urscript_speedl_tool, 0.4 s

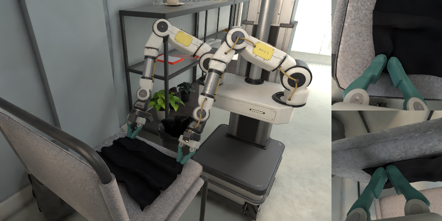R -165 605 853, -31 79 -54, 87 0 -49, 0. L 51 605 686, -41 78 -47, -76 0 65, 2. Camera 1075, -1 49 87, 100 2 0

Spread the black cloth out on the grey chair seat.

speedl(in_tool([-0.006, 0.000, -0.007, 0.00, 0.00, 0.00]), a=5) # right
rq_move(255) # right
speedl(in_tool([0.007, -0.001, -0.009, 0.00, 0.00, 0.00]), a=5) # left
rq_move(253) # left
